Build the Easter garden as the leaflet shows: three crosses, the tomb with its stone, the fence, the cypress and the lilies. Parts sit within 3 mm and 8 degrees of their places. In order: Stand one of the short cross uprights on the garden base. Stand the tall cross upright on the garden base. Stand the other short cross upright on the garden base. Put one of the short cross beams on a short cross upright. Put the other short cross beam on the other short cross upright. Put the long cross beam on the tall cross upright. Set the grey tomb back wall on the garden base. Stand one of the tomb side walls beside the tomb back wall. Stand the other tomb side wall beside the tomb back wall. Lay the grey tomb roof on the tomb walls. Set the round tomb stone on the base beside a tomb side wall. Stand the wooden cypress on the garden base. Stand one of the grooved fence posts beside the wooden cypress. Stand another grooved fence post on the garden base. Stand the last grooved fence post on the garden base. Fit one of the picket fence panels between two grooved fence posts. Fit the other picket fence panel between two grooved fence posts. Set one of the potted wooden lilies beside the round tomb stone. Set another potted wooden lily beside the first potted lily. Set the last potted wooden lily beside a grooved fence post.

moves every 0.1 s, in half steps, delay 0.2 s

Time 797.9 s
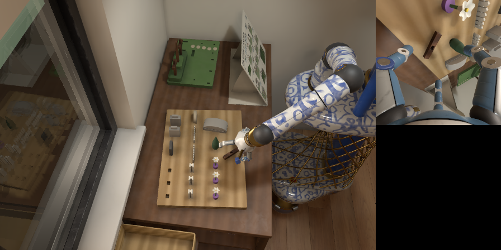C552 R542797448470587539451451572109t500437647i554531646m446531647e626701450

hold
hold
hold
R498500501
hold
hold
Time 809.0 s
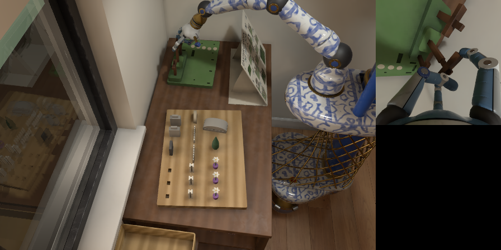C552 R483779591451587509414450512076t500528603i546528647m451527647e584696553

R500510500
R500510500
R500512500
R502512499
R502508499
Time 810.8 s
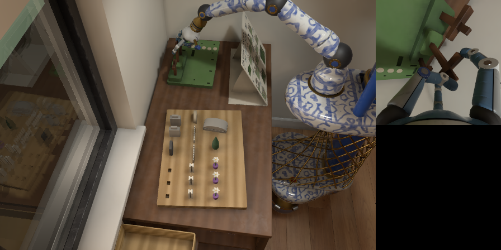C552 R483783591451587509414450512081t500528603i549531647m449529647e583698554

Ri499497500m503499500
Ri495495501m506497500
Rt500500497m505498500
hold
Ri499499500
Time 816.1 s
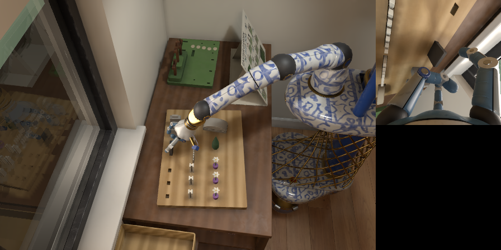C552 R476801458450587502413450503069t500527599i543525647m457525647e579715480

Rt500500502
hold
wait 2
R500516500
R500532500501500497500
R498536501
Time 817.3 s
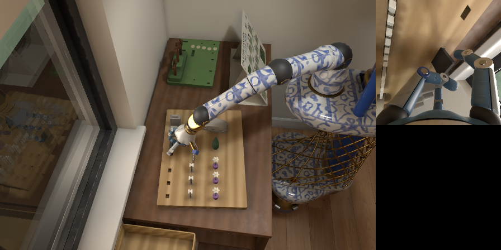C552 R476809458451587502413451503061t500528603i538522647m462522647e578720479

hold
hold
Ri489494500m510494500
hold
Ri491495499m510494500
Ri494497499m507496500
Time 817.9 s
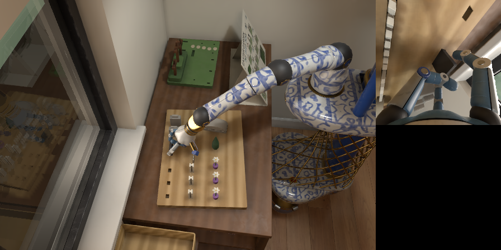C552 R476810458451587502413451503054t500528603i533519647m467519647e577721479

Ri491496498m511495499
Ri488495497m513495497
Ri485495496m516495496
Ri484496495m517496495
Ri483497495m518498495
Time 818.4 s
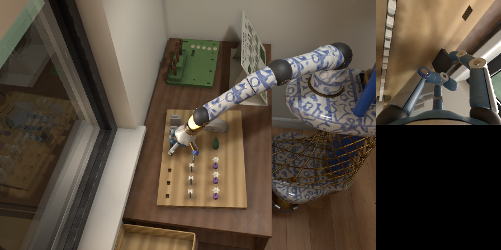C552 R476810458451587502413451503047t500528603i530515647m471515648e577721479

Ri482498495m518499495
hold
hold
R500490500
R500478500
R500468500
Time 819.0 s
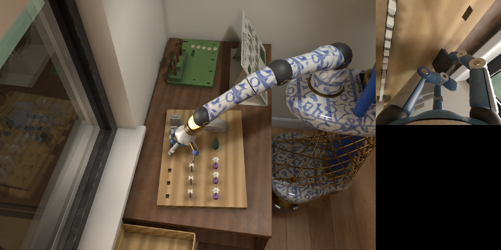C552 R476810458451587502413451503047t500528603i529516647m471515648e577721479

R501462502
R500452515
R502440530500502500500
R503430547
R504426559502502499500
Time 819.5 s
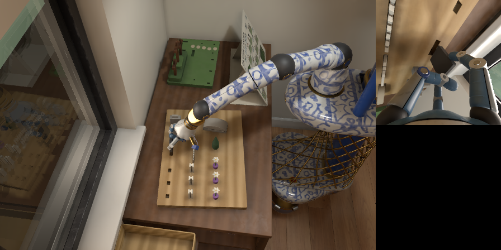C552 R476800460451587502413451503047t500528603i529515647m471515648e579715480

R504436570
R504452575500502500500
R502474577500502500500
R504490575
R502496556502502499500
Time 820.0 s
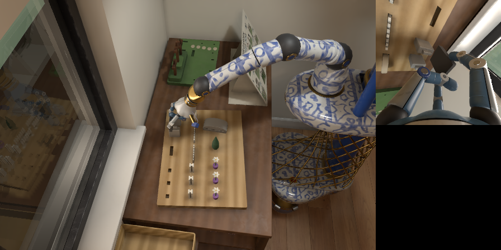C552 R477784477450587503413450505047t500528602i529515647m471515648e582700489

R502498536
R501500517
R501500506
hold
hold
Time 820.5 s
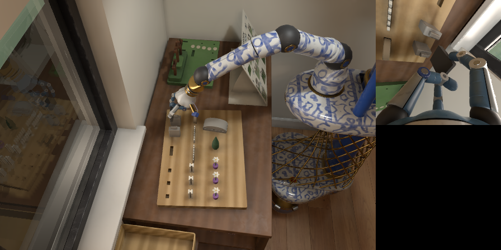C552 R478784488451587504413451505047t500528603i529515647m471515648e582695495

B500496500
B501485500
B503470501
B504457501
B505449501
B504448501
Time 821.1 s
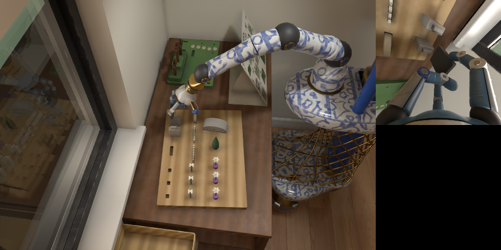C552 R478784493451587504413451505047t500528603i529515647m471515648e582695501

B504454500
B503465500
B502480500
hold
R500500496500500500500
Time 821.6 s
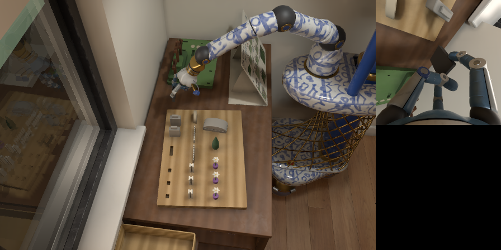C552 R479784518451587504413451505047t500528602i529515647m471515648e583695525

hold
hold
R501498502
hold
hold
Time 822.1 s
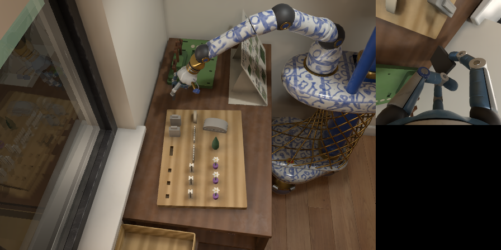C552 R479784519451587504413451505047t500528603i529515647m471515648e584695527

hold
R501490502
R500480506
R502474525
R503472549
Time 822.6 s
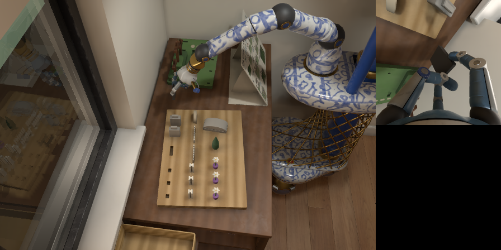C552 R479782520451587504413451505047t500528603i529515647m471515648e584695527

R503468575500502500500
R504464592
R505462600499502498500
R506460602499504498500
R506460602
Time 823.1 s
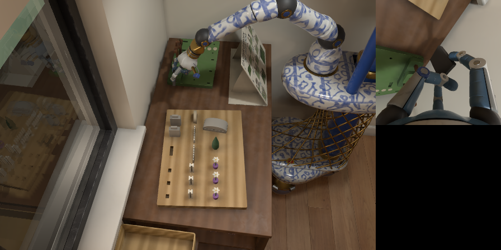C552 R480774537451587504413450506047t500528603i529515647m471515648e586689536

R506462602
R506462602500502500500
R506462602
R505462600500502500500
R504464602502504499500
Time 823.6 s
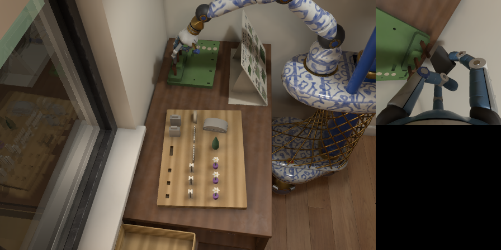C552 R481764564451587505413451508047t500528603i529515647m471515648e588683551

R505474604
R506484606500502500500
R504498607500502500500
R506514606500502500500
R504532602500504500500
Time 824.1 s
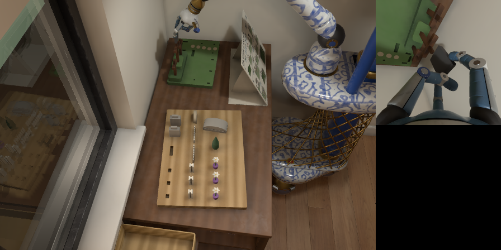C552 R482757591452587506413451509047t500528603i529515647m471515648e589683565

R504546596
R504556592
R505564585
R504576576501502502500
R502584566
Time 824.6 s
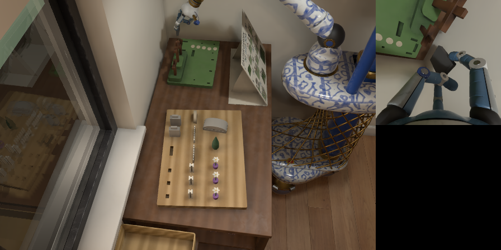C552 R483768617452588507413452511047t500528603i529515647m471515648e586692579

R503590558500502500500
R504592550500502500500
R501590543
R501582534
R500560522
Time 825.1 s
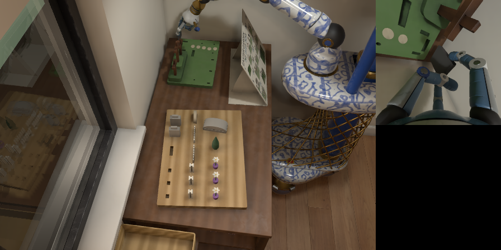C552 R484791634453588508413452513047t500528603i529515647m471515648e582708591

R500538511
R501516502
hold
hold
R500500500
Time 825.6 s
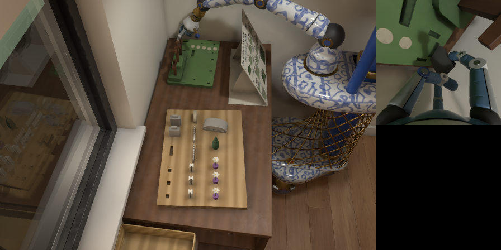C552 R484803638452588508413452513047t500528603i529515647m471515648e580719595

hold
hold
R500498500
hold
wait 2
R500500500
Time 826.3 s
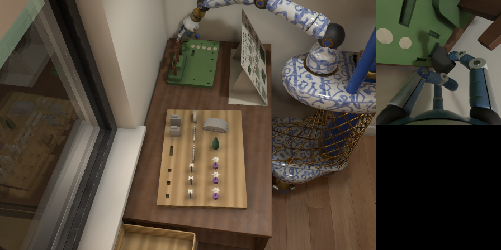C552 R484803638452588508413452513047t500528603i529515647m471515648e580718595

R502504499499502498500
R502506499500502496500
R502506499500500496500
R502508499498500496500
R500510500
R500510500
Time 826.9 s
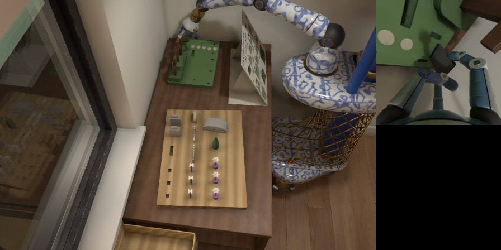C552 R484804638455589508412454513047t500528603i529515647m471515648e579720595

R500510500
R500510500
R500510500
R500510500
R500510500
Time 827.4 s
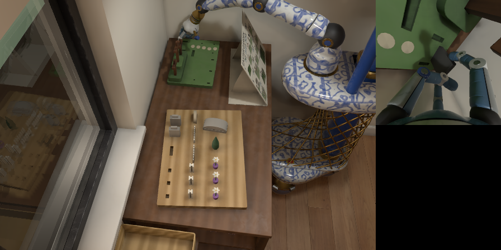C552 R484807638455589508412455514047t500528603i529515647m471515648e579722595

R500508500
hold
hold
hold
Ri508504500m492504500
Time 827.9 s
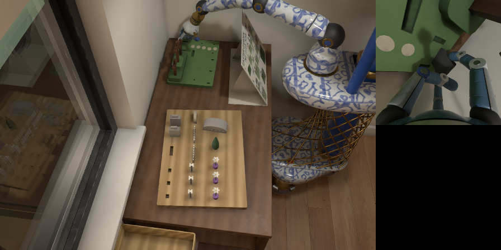C552 R484809638455589508412454514047t500528603i529516647m471515648e578723595

Ri510506500m490506500
Ri510506500m489506500
R500500500
Ri500501500m500501499
Ri497499500m503499499
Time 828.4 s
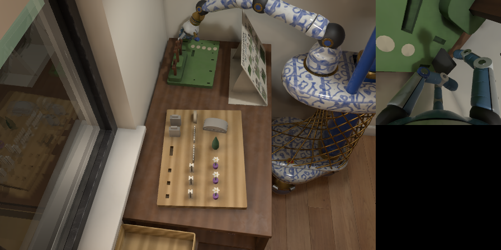C552 R484809638455589508412454514061t500528603i538521647m461521648e578723595

hold
Rm502499500
hold
Rm501500500
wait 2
R500492500
R500484500
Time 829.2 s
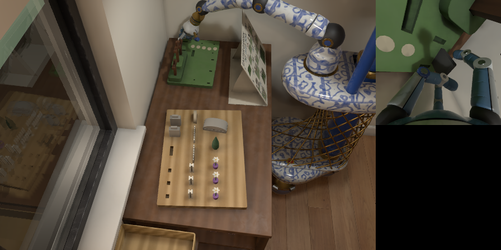C552 R484809638455589508412454514058t500528602i536520647m464521647e578724595

R500472500
R500464500
R500456500
R500450500
R502448499
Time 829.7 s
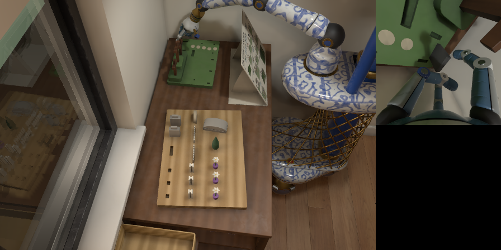C552 R484803638455589508412454514058t500528603i536520647m464521647e579720595

R500448500
R500456500
R500468500
R500482500501500502500
hold
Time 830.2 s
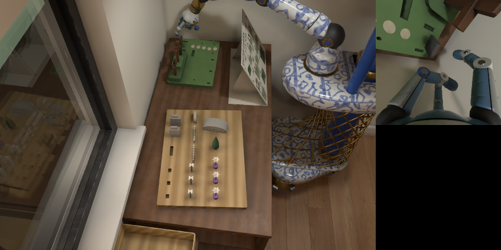C552 R484791638455589508412454514058t500528603i536520647m464521647e581714594

hold
hold
Rt500496510i491496499m508495499
Rt500487524m508495500
Rt500486523
Rt500487515
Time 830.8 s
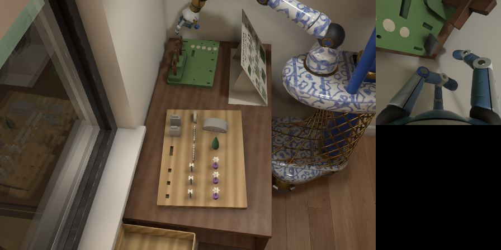C552 R484789638454589508412454513055t500527605i534520647m465520647e581712593

Rt500488509i499499500
Rt500487508
Rt500489505
Rt500491502
Rt500491502
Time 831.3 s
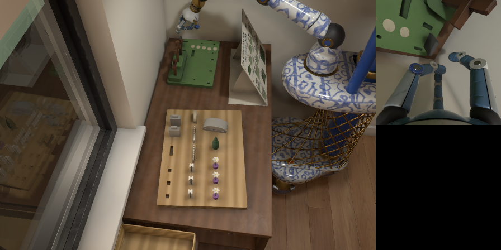C552 R484789638454589508412454513031t500506632i528516646m472516647e581712593

Rt500491502
Rt500491501
Rt500491501
Rt500488503
Rt500480509
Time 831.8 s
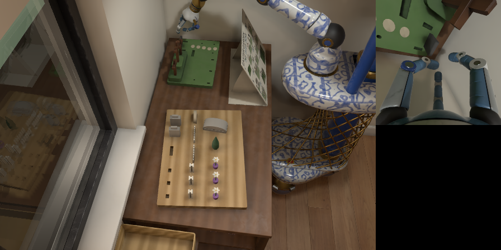C552 R484789638454589508412454513032t500492637i528516646m472516647e581712593

hold
Rt500489506
hold
R500498500t500500501i499499500m502499500
R502490499t500503499i496498499m505497498
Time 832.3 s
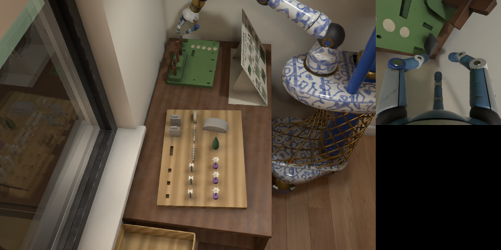C552 R484789638454589508412454513047t500470646i528516646m472516647e581712593

R500480496502498499500t500501500i499499500m502500500
R499472477504494498500
R496464454506486498500
R497456432509480496500m499500500
R497450416511476495500
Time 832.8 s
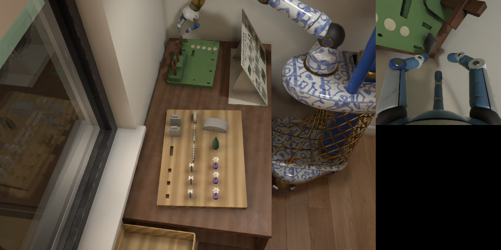C552 R484786636455589509412454511044t500470646i526515646m474515647e581709592

R495446406513472495500
R494446405513472495500
R494450405513470495500
R494458405511470495500
R495476400513470495500
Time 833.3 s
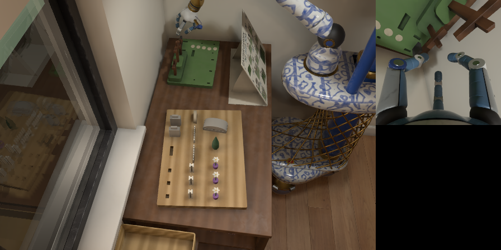C552 R483773614456589508411457487045t500469647i526515646m474515647e584695580

R493494396513468495500e500480444
R492508393514468496500e497488447
R492518395514468496500e495494452
R495522396513468495500
R495522396513468495500
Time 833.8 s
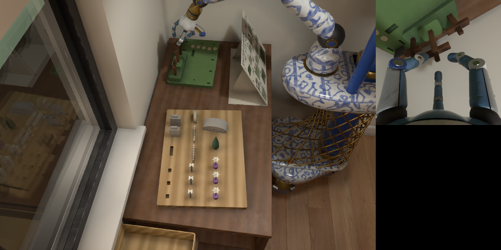C552 R482768587457590507418463457045t500469647i526515646m474515647e585688567

R493524396514468496500
R493524396514468496500
R493524396512468497500
R493524396512468497500
R493522396514468496500
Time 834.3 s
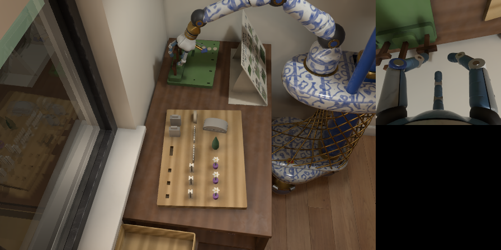C552 R480774559458591506433474430045t500469647i526515646m474515647e583689554

R495522396514468496500
R495522396512468497500
R493524396512466497500
R492522395512466497500
R492522395512468497500
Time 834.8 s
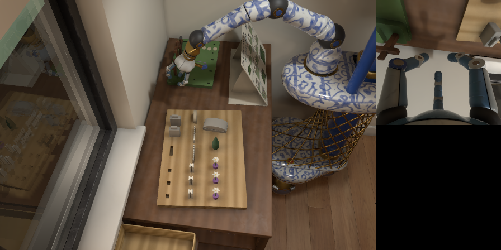C552 R479780532460591504456485411045t500469647i526515646m474515647e580695542

R494522398513468499500
R495524400511468500500
R496522413508472499500
R495520431508478499500
R495520458504488500500
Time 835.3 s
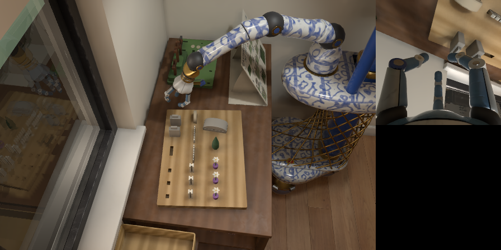C552 R478787504461592503485497401045t500469647i526515646m474515647e576707530

R499520481501494502500
R500512496
hold
R500500500500500500500
hold
